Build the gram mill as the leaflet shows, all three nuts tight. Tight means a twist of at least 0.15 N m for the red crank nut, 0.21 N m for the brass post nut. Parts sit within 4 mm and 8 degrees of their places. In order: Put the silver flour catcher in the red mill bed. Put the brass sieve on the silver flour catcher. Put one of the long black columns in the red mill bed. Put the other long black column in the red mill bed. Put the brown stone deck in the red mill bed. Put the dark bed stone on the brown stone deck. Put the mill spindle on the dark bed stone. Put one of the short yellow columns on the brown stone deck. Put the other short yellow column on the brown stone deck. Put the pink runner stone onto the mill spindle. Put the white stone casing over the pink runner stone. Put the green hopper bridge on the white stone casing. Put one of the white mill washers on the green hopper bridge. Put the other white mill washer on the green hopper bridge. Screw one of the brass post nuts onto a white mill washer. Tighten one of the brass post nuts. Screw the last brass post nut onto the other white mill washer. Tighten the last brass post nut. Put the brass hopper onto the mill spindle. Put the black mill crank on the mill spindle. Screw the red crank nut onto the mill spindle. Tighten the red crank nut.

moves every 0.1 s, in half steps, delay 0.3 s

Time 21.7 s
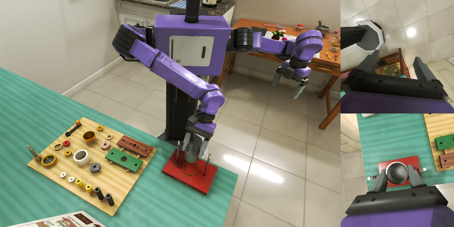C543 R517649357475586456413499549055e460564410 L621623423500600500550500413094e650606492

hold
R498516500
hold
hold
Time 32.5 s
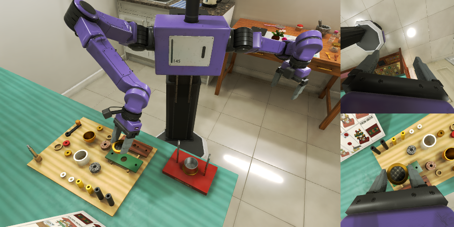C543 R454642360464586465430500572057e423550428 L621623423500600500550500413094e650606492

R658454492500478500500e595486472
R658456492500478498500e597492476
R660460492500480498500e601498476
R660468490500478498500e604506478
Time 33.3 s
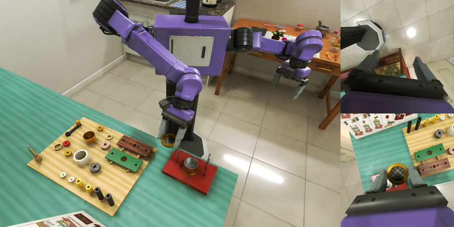C543 R497629358471586459417500556057e448546420 L621623423500600500550500413094e650606492

R530638499
R508648500e533574467
R500634500e525570471
R498608500e520560478
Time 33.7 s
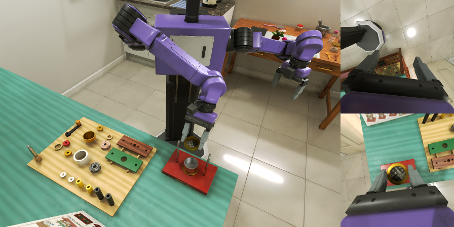C543 R517638357475587457413499549057e464554415 L621623423500600500550500413094e650606492

R498570500
hold
hold
R496506500
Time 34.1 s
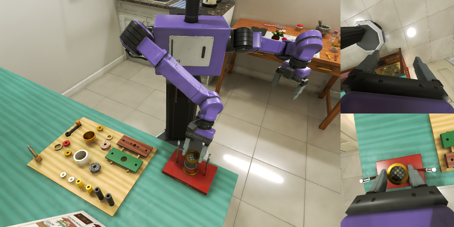C543 R517657356476587456412500548057e468564411 L621623423500600500550500413094e650606492

hold
hold
hold
hold
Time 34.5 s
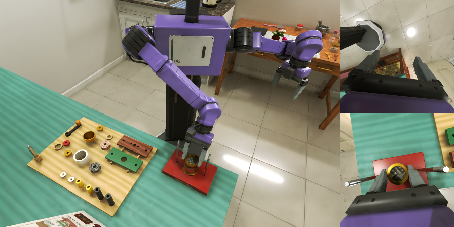C543 R517660357476587456412500548057e468565411 L621623423500600500550500413094e650606492

hold
R498502502
R500506500
R500510500
R500512500
R500514500
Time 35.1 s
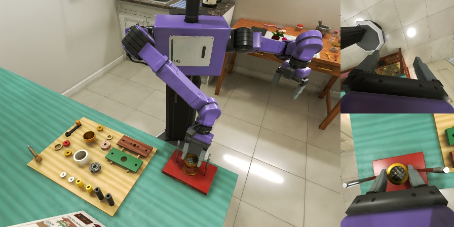C543 R517660357476587456412500548057e468565411 L621623423500600500550500413094e650606492

R500512502
hold
R500504500500500500513
hold
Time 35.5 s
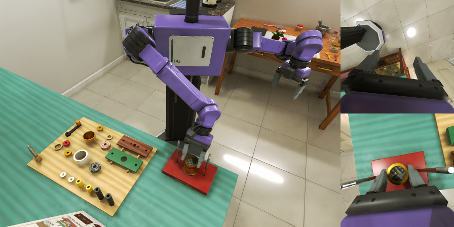C543 R517662357476587456412500548057e469566410 L621623423500600500550500413094e650606492

R500500500
hold
hold
hold
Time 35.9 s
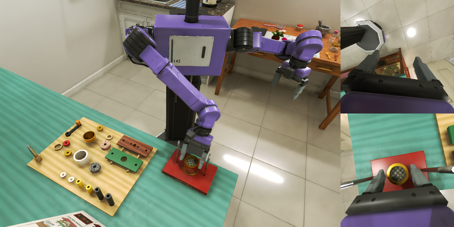C543 R517663357476587456412500548070e469566410 L621623423500600500550500413094e650606492

R500476500
R500448500
R500410500e478450516
R496382498500502500500e470440521
R480372482500508500500e462442521
R459378461500514500472e460454519
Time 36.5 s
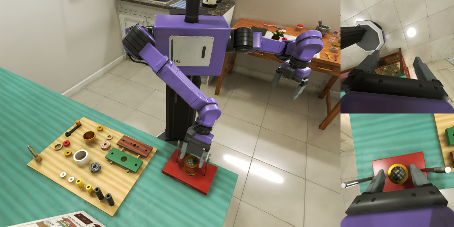C543 R517657357476587456412500548070e468563411 L621623423500600500550500413094e650606492

R432404433500522500500e460476509
R410434414500528500500
R396464404500532500500
R386486403500536500500
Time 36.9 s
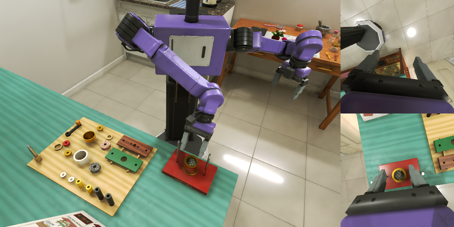C543 R513639353474587457415500553042e462555414 L621623423500600500550500413094e650606492

R380504411500536500500
R378516423500536500500e474540483
R379526437500532500500e470542483
R379534449498532502500e468542485
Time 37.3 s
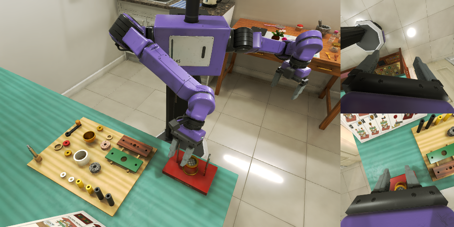C543 R497635338467587463425500566042e458558413 L621623423500600500550500413094e650606492

R383540459498530502500
R385544467498528502500
R391544472500526500500
R393546478500526500500
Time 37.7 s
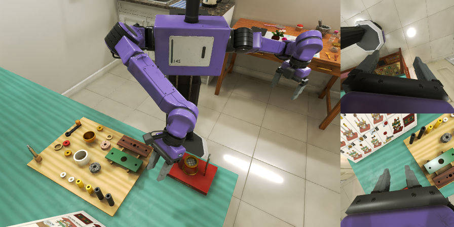C543 R480640330461587469437500578042e454564410 L621622423500600500550500413094e650606492

R398546482500524500500
R400548484500524500500
R404546486500522500500
R406546488500522500500e472542497
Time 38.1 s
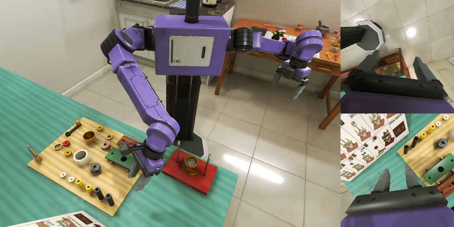C543 R464646326457587474448500586042e450569409 L621623423500600500550500413094e650606492

R410544492498520500500
R418540494498520500500
R440530495
R464518497
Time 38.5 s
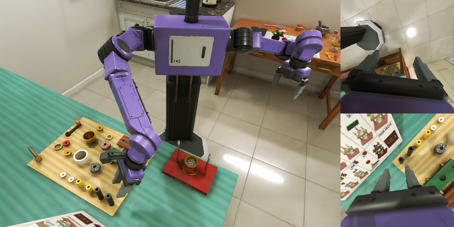C543 R451652324455587479457500590042e447573408 L621623423500600500550500413094e650606492

hold
hold
hold
hold
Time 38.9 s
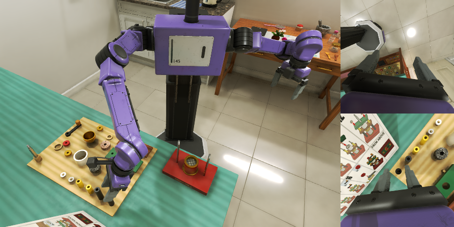C543 R442657323454587482464500593042e444578408 L621623423500600500550500413094e650606492

R500516502
R500532502
R502546502
R502548500
R502544500
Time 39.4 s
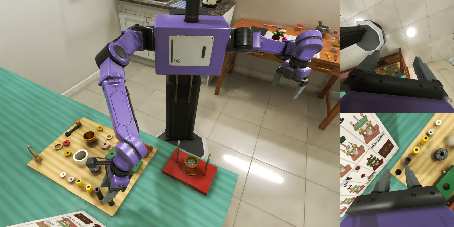C543 R442658323454587482464501593042e444579408 L621623423500600500550500413094e650606492

R500538500
R500526500
hold
R500506500500500500500
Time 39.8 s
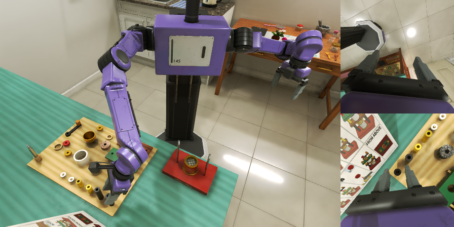C543 R442664323454587482464500593042e446583407 L621623423500600500550500413094e650606492

R500502500500500500460
R500500502500500500460
R500500500500500500466
hold
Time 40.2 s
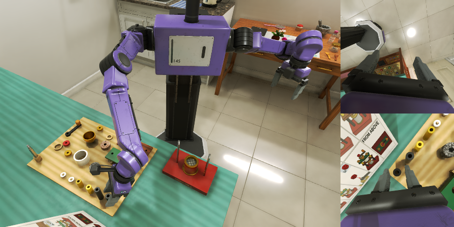C543 R442667323454587482464500593042e446585407 L621623423500600500550500413094e650606492

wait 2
R500486500
R500470502
R500444500
R504424502
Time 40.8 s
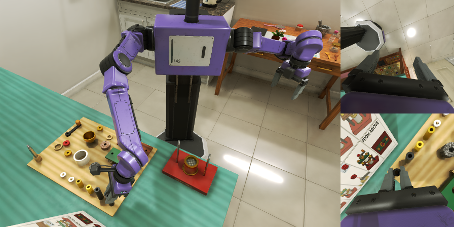C543 R442667323453587482464500593019e447585407 L621623423500600500550500413094e650606492

R534410511500492500500e484438510
R568404520502486500500
R605410532502476500500
R627418539502472502500
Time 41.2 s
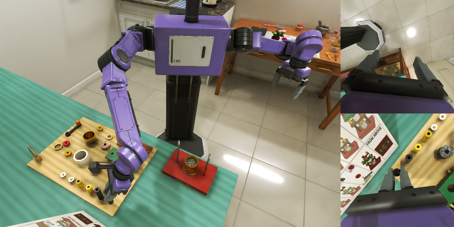C543 R442660323454587482464501593019e445578408 L621623423500600500550500413094e650606492

R641430543500468502500
R647438545500468500500e534442515
R651444547500466500500e538450513
R651448547502466500500e542458513
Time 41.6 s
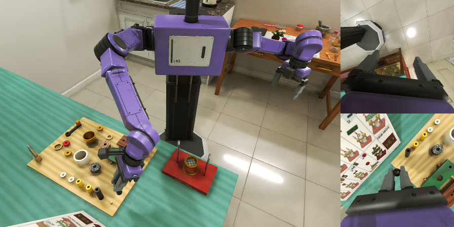C543 R457647328456587477454500589019e446567410 L621623423500600500550500413094e650606492

R653448547502466500500e552464511
R653450547500466500500e556468513
R653450547500466500500e558472513
R651450547500466500500e562476513
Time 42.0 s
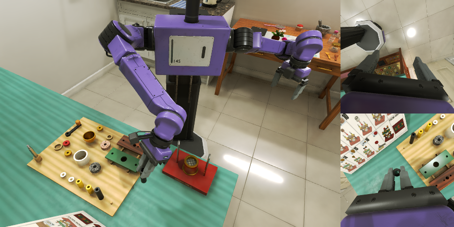C543 R479638334460586469439500579019e452560412 L621622423500600500550500413094e650606492

R647454547500466500500e564480513
R643456545500466500500e564486513
R639462543500468500500
R631466541500470498500
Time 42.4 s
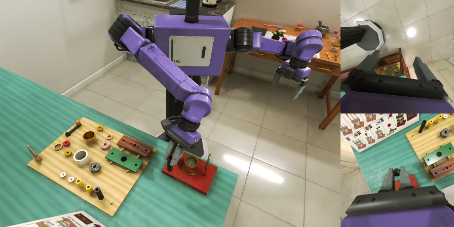C543 R499632340465586464428500569019e459557413 L621623423500600500550500413094e650606492

R613480535500474498500
R591492528500480498500
R560500519500486500500
hold
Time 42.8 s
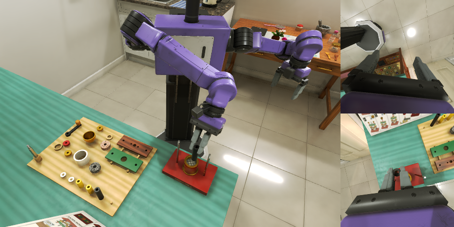C543 R522625347472586458416500555019e471555416 L621623423500600500550500413094e650606492

hold
R504500502
hold
hold
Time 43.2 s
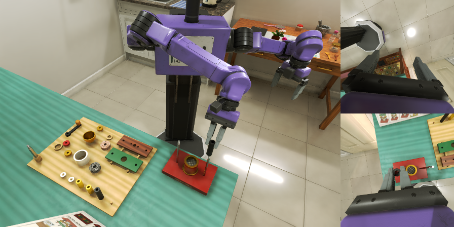C543 R531624350475586456413500549019e475555417 L621623423500600500550500413094e650606492

R500500500
R498502500
R498506500
R498510500
R498514500
R500516500
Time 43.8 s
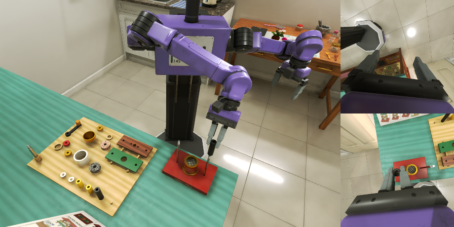C543 R532625350476586456412500548019e476555417 L621623423500600500550500413094e650606492

R500514500
hold
hold
hold
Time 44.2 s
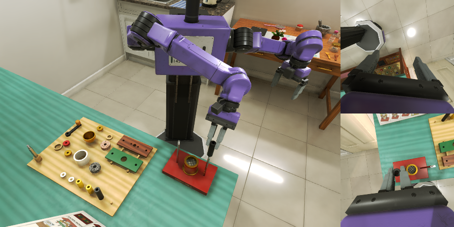C543 R531626350476586456412500548019e476556416 L621623423500600500550500413094e650606492

hold
R500522502e498514492
R500546500
R500570500
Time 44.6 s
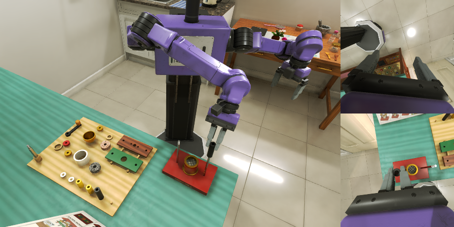C543 R531627350476586456412500548019e476556416 L621623423500600500550500413094e650606492

R498584500
R500592500
R500594502
R500596502e512550486
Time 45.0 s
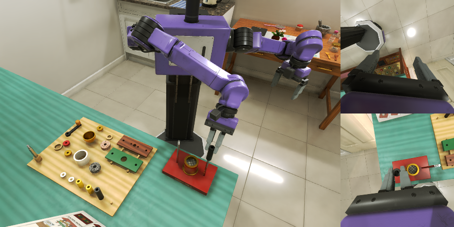C543 R531635350475586456413500549019e477560415 L621623423500600500550500413094e650606492

R498594500
R500592500
R500586500
R500570502
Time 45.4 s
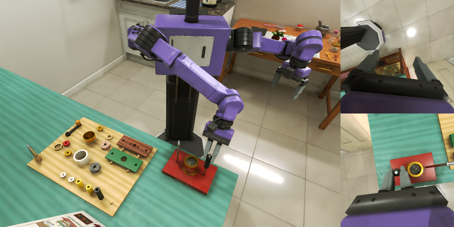C543 R531649350475586456413500549019e479567413 L621623423500600500550500413094e650606492

R500552500
R500530500
R500516500500500500511
hold
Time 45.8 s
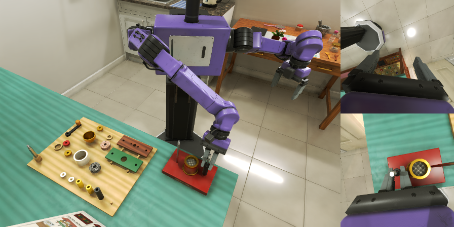C543 R531660350475586456413500548019e481572412 L621623423500600500550500413094e650606492

hold
hold
hold
hold
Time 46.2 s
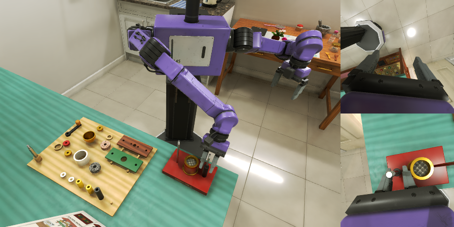C543 R531663350475586456413500548030e482575411 L621623423500600500550500413094e650606492

R500476500
R500450500
R498412500e478452504
R498386500
R498366500
R494362498
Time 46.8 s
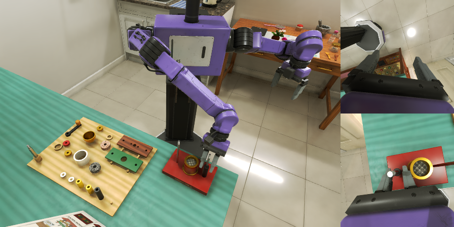C543 R531661350475586456413500548030e481573412 L621623423500600500550500413094e650606492

R468378493500506500500
R436404487500512500500e446446509
R406444480500520500500e434462503
R387476477502522500512e430476498
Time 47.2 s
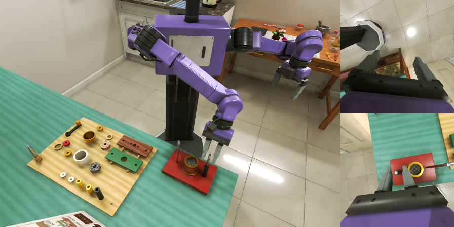C543 R531641350476586456412500548030e476561414 L621623423500600500550500413094e650606492

R381502475502524500500e434488495
R385516475502524500500e438496495
R389524478500522500500e444500495
R395526478500522500500e448504495
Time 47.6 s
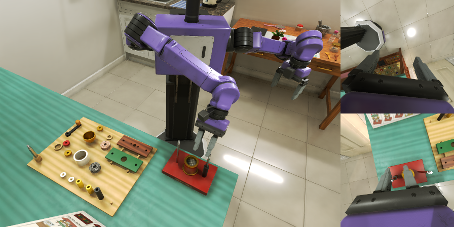C543 R520632348473586458416500555042e469556414 L621623423500600500550500413094e650606492

R398528480500520500500e450506495
R402528480500520500500e454508495
R404530480500520500500e456512495
R406530480500520500500
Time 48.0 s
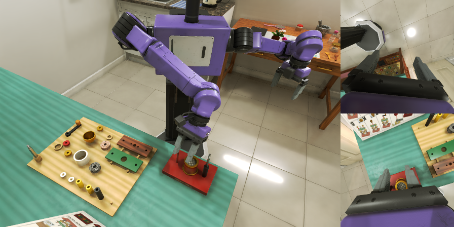C543 R502635344468587462424500565042e458556414 L621623423500600500550500413094e650606492

R406530480500520502500
R406530480500518502500
R404530480500518502500
R406530480500518500500
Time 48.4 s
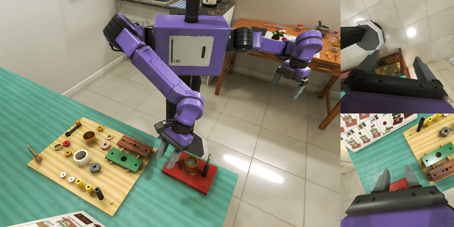C543 R488639341464587465431500572042e452558413 L621623423500600500550500413094e650606492

R406530480500518500500e460522497
R406530482500520500500e460524497
R406528482500520500500
R406528480500520500500
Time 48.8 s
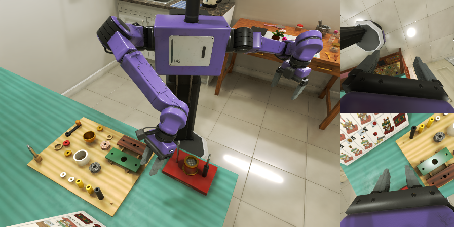C543 R474644338461587469438500579042e447560413 L621623423500600500550500413094e650606492

R406530480500518500500
R406528480500518500500
R406530482500518500500
R406528482500518500500e472532497
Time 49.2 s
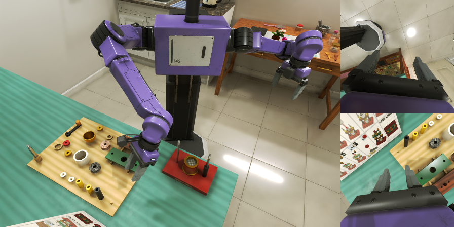C543 R460648335458587473446500584042e441564412 L621623423500600500550500413094e650606492

R406528480498520500500e472536497
R408530482498518500500
R414528482498518500500
R424524486500514500500
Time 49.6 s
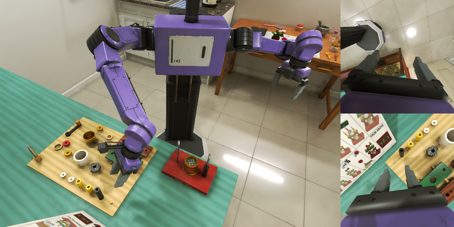C543 R446652332456587478454500589042e437568412 L621623423500600500550500413094e650606492

R446516489500510500500
hold
hold
hold
